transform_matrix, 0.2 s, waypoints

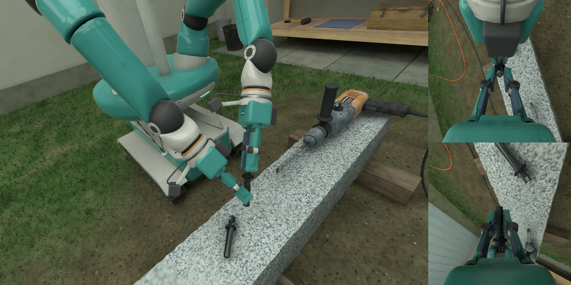R 647 -182 378, 58 26 -77, -81 29 -51, 13. L 631 -139 429, 29 -54 -79, -80 32 -51, 17. Camera 865 -382 762, -65 45 -61, 65 74 -15
right matrix: -0.090 -0.810 0.579 0.647 -0.923 0.286 0.257 -0.182 -0.374 -0.511 -0.774 0.378; gripper: 0.013
left matrix: -0.527 -0.798 0.293 0.631 -0.782 0.319 -0.536 -0.139 0.334 -0.511 -0.792 0.429; gripper: 0.017

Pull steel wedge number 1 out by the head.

right matrix: -0.091 -0.811 0.579 0.647 -0.924 0.286 0.256 -0.183 -0.373 -0.511 -0.775 0.377; gripper: 0.000
left matrix: -0.527 -0.797 0.295 0.630 -0.781 0.318 -0.537 -0.135 0.334 -0.514 -0.790 0.435; gripper: 0.009
